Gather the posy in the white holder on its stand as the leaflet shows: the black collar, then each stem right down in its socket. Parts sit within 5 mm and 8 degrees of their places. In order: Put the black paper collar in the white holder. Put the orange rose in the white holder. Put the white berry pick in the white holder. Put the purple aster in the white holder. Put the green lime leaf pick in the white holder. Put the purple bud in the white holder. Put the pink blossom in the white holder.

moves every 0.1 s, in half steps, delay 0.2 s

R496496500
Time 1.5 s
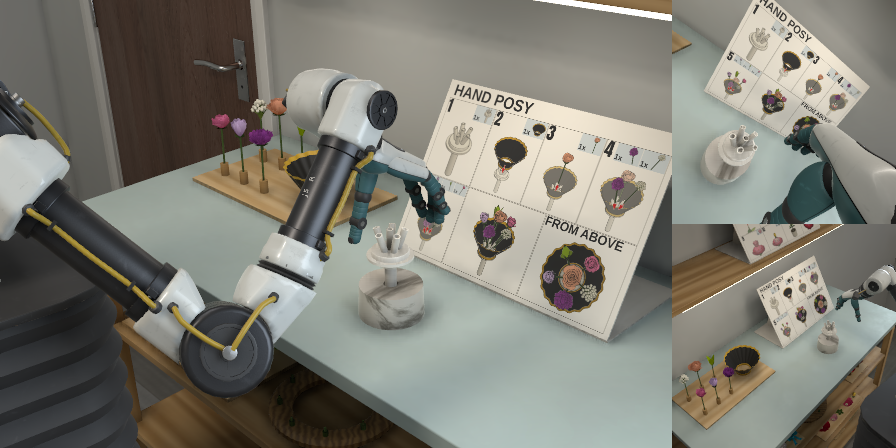C526 R512625514500600500583500556096t515488623i521606624m504606625r487607622l472604602e464626446

hold
Ri501500500r500489501l500498501
Ri502500500m501500500r500458494l502476507
Ri502500500m502500500r502437467l506446496
Rm502500500r503450448l507440468
Rl505463455
Rl501490465
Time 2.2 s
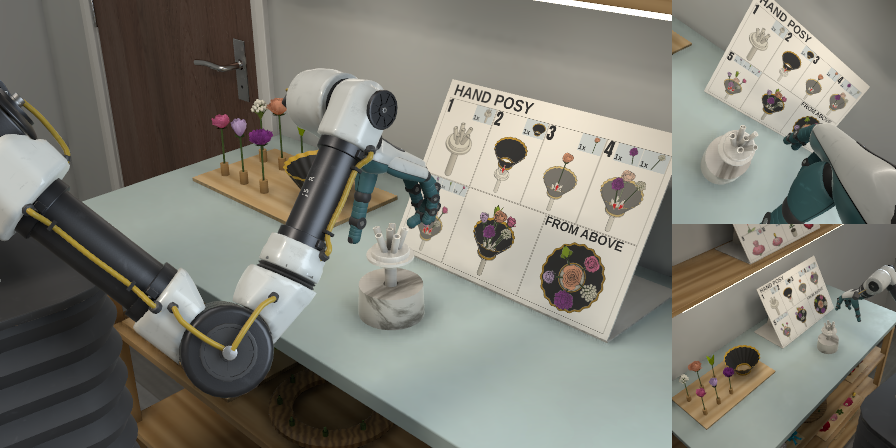C526 R512625514500600500583500556096t515488623i523605624m505606625r489549602l476561605e464626446

Rl500500486
Rr500501495l500501494
B497503498
B489511493
B479521486
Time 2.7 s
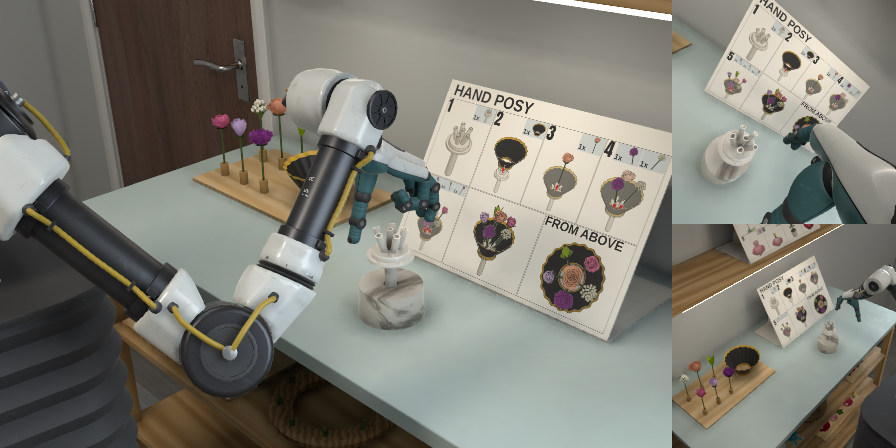C526 R512625514500600500583500556096t515488623i523606624m506606625r490540568l479539561e464626446

B471530480
R484490504 B468534477
B469533478
B474527482
B483517489
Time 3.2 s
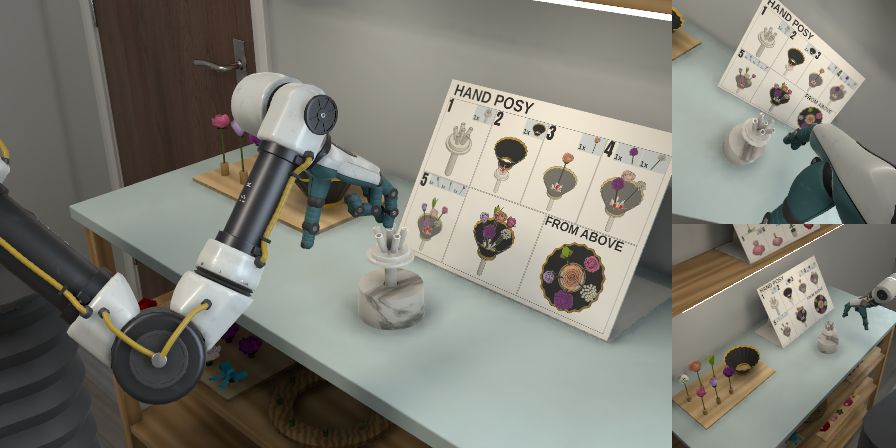C526 R495625510500600500586500551096t515488623i523606624m506606625r490540566l479539560e446627445

B494508496
B501509504
B503518510
B502531516
B502543522
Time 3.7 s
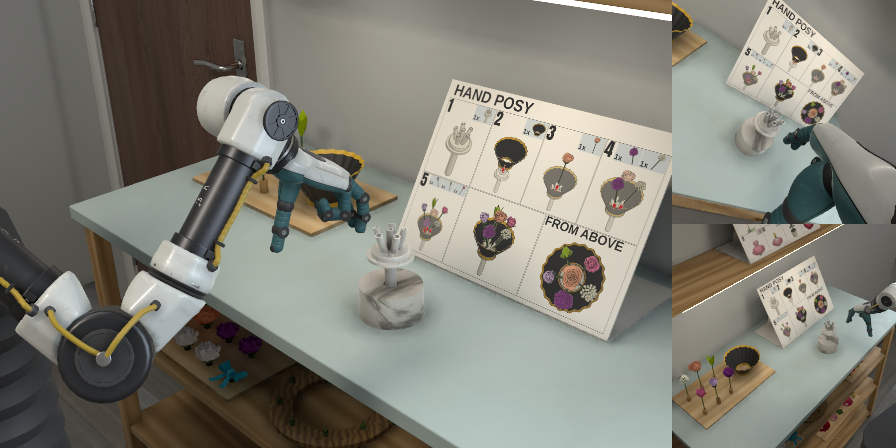C526 R488625509500600500587500549096t515488623i523606624m506606625r490540566l479539560e434626446

B503553527
B503561530
B503566532
B503569535
B504569535
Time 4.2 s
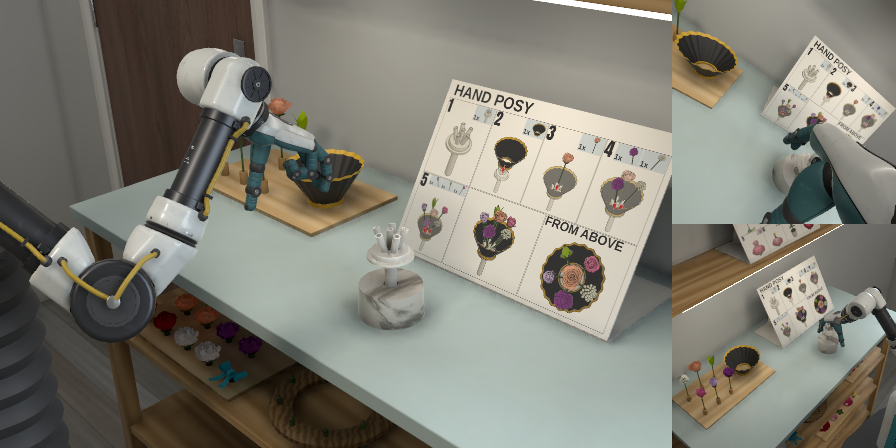C526 R474625546500600500582500557096t515488623i523606624m506606625r490540566l479539560e428627475

B503568535
B503565533
B503559530
B503553527
B502543522
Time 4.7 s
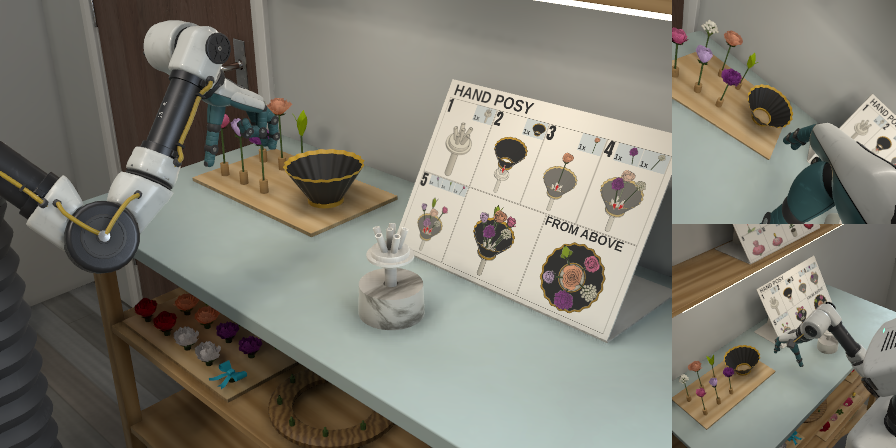C526 R451625591500600500574500567096t515488623i523606624m506606625r490540566l479539560e414626513

B502532516
B501519510
B501508504
hold
hold
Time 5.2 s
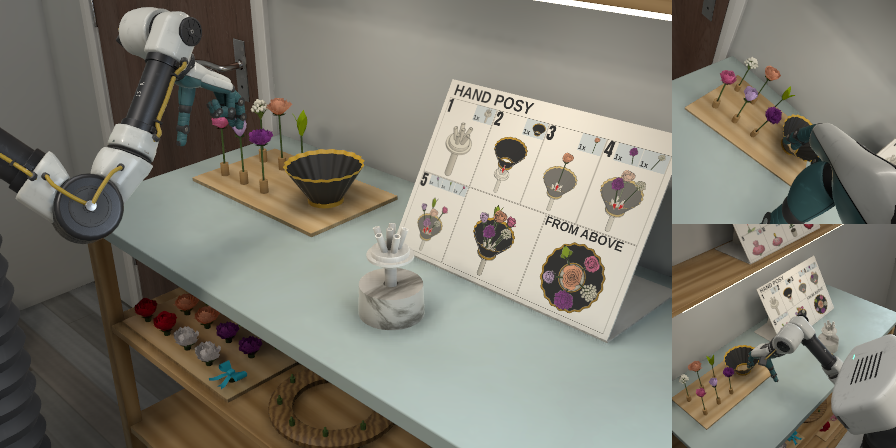C526 R437625613500600499570500571096t515488623i523606624m506606625r490540566l479539560e404626535

hold
hold
hold
hold
hold
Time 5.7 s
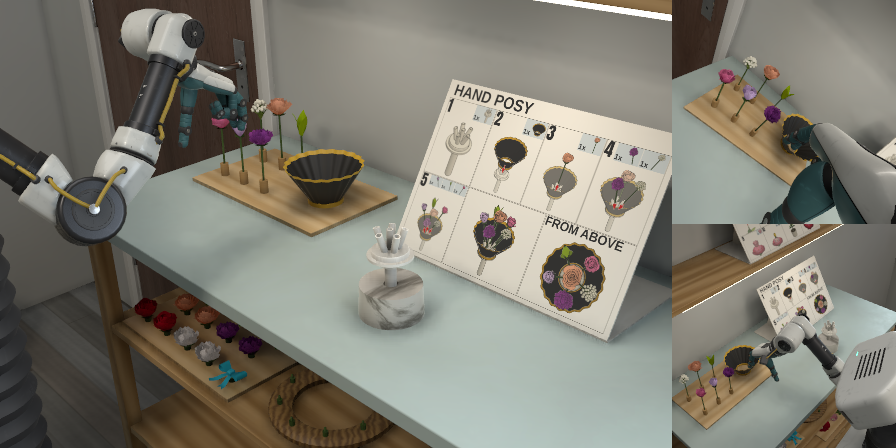C526 R438625612500600500570500571096t515488623i523606624m506606625r490540566l479539560e403626536

hold
hold
Rt500501500i500499500m500499500
R498498500503504506500t500512501i500485501m500488500
R502502498508512513500
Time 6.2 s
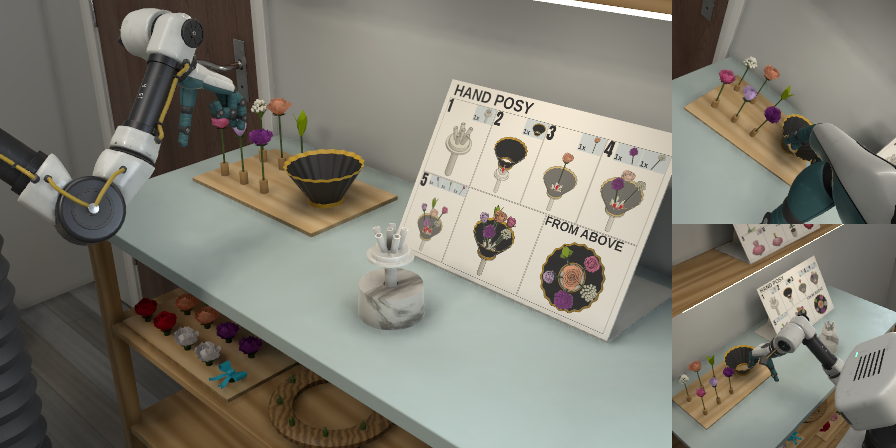C526 R438625612500600500570500571096t515488623i523605624m506606625r490540566l479539560e403626536

R507506493515520524500t500514501i501487500m500488500
R509510491520528532500t500510500i501489500m500488500
R509510489525538543500t500511500i500488500m500488500
R509508489528544551500t500512500i500488500m500488500
R507504489529546555500t500512500i500488500m500488500
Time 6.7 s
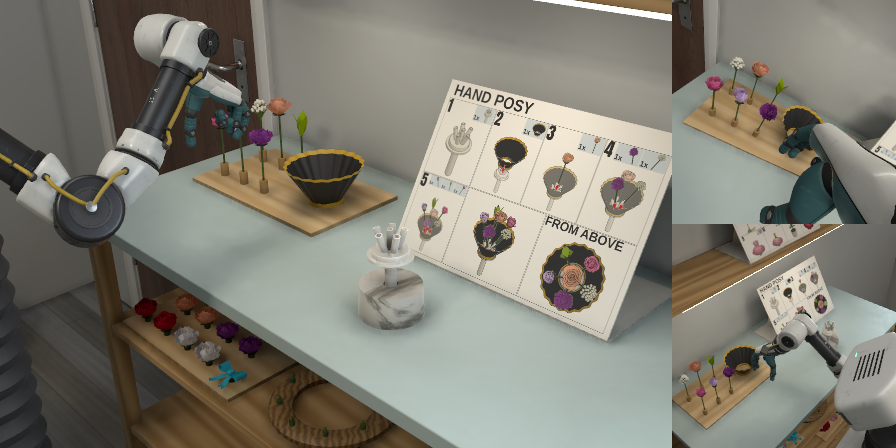C526 R439627611482598512580507559065t515506624i524585625m506588625r490540566l479539560e405624531

R505502491527548555500t500510500i500495500m500488500
R505498493527548555500t500509500i500495500m500495500
R503496496527548557500t500503500i500497500m500495500
R504494498525546557500t500503500
R502494500523546558500t500503499i500498499m500497499
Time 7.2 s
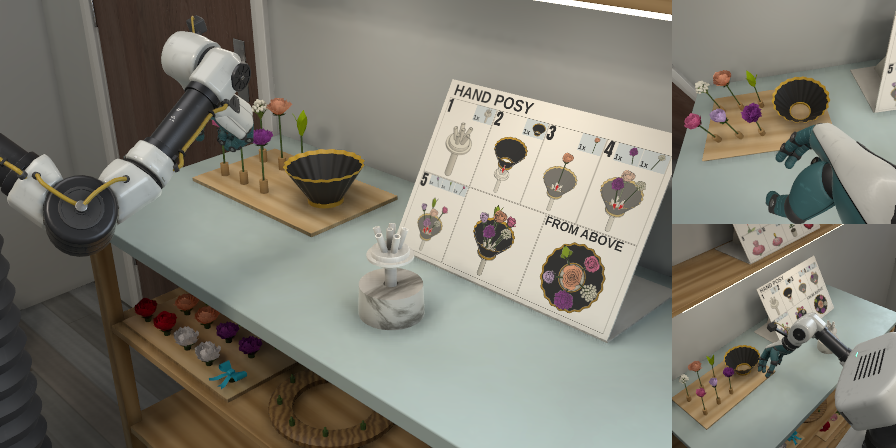C526 R440628610452573549588539529035t515522625i524571625m506572625r490540566l479539560e406621520

R502492502523546560500t501511498i499494499m500494498r500500498l500500498
R500492502522544562500t500503500i500498500m500498500r500500499l501500500
R498494502522542564500t500507499i499496500m500496500r500501498l500500498
R499496504522542564500t499495501i500503501m500503501r500500501l500500501
R499496506520540564500
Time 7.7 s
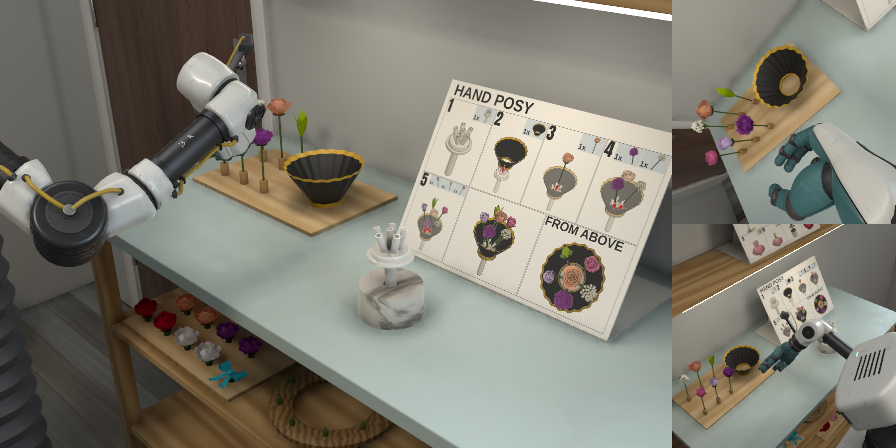C526 R441625612450532580564577509023t516528624i523566625m506567625r490540565l479539559e404620512

R499496506520540564500
R497498506520538566500
R495498509520536566500
R495500509521532568500
R493500509522532568500
